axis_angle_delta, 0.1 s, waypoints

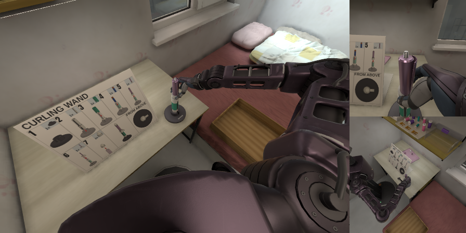R 471 -91 939, -14 60 -79, 97 23 0, 28, tips 13 17 104, 20 57 105, 5 59 105, -9 35 47, -18 35 43. Base. Camera 116 -16 1358, 49 -10 -87, -20 -98 0

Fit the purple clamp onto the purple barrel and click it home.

position: 0.0 0.0 2.5; gripper: 1.3; thumb: 0.1 1.6 -0.3; index: -0.1 -0.9 -0.2; middle: 0.0 -0.8 -0.2; ring: 0.0 0.0 0.0; little: 0.1 -0.1 0.0
base: -0.1 0.0 0.0
